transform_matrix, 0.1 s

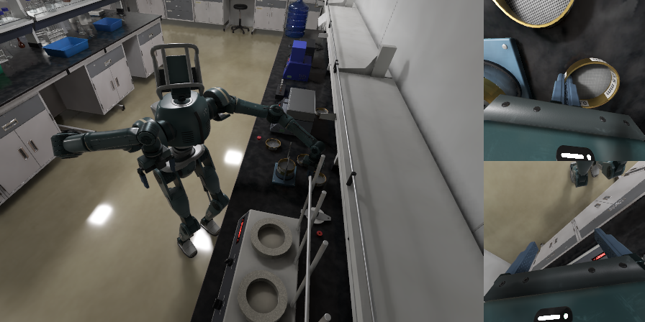R 274 -314 343, 0 0 -100, 0 100 0, 110. L 588 421 24, 1 0 -100, 97 26 1, 3. Base. Camera 938 -614 1070, -47 56 -69, 74 67 4
right matrix: -1.000 0.001 0.000 0.274 0.001 1.000 0.000 -0.314 0.000 0.000 -1.000 0.343; gripper: 0.110
left matrix: -0.258 0.966 0.006 0.588 0.966 0.258 0.002 0.421 0.000 0.006 -1.000 0.024; gripper: 0.003
base: 0.000 0.000 0.000

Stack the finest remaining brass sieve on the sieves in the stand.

left matrix: -0.258 0.966 0.008 0.589 0.966 0.258 0.003 0.421 0.001 0.008 -1.000 0.025; gripper: 0.000
